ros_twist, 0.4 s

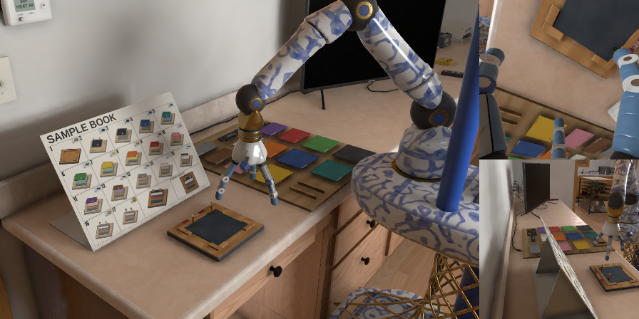R 379 361 843, 1 1 -100, 100 1 1, 142, tips 0 -82 146, 71 41 147, -71 41 147. Base. Camera -313 1235 1492, 57 -69 -45, -77 -64 1

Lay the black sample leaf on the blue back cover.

twist: {linear: {x: -0.022, y: -0.232, z: -0.006}, angular: {x: 0.00, y: 0.00, z: 0.00}}
gripper: {position: 0.142}
thumb: {thumb_x: 0.000, thumb_y: 0.000, thumb_z: 0.000}
index: {index_x: 0.000, index_y: 0.000, index_z: 0.000}
middle: {middle_x: 0.000, middle_y: 0.000, middle_z: 0.000}
cmd_vel: {linear: {x: 0.000, y: 0.000}, angular: {z: 0.000}}
